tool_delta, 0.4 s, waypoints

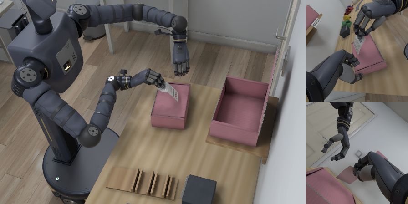R -35 1135 1135, 87 46 -17, 49 -86 13, 0, tips 15 42 123, 22 53 125, 4 54 125, -12 49 121, -28 52 109. L 44 1160 1239, 0 100 0, 1 0 100, 30, tips 15 -25 125, 21 -69 126, 4 -70 125, -13 -70 122, -27 -72 109. Base. Camera 1313, -5 74 67, 100 6 0

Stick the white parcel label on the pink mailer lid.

R515501533504485508500t501514494i499492497m500497499r500499500l500501500 L500501500t500500500i500500499m500500500r500499499l500500500
